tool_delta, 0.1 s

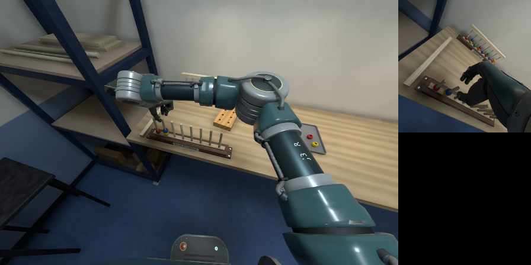R -159 384 422, 1 100 2, 29 -2 96, 27, tips 15 26 124, 24 68 126, 6 68 125, -10 41 64, -22 39 58. Base. Camera 1418, 0 76 65, 100 0 0

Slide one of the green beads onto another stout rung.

R461516490501500503500t500499500i500500500m500499500r500500501l500500501 B500500500
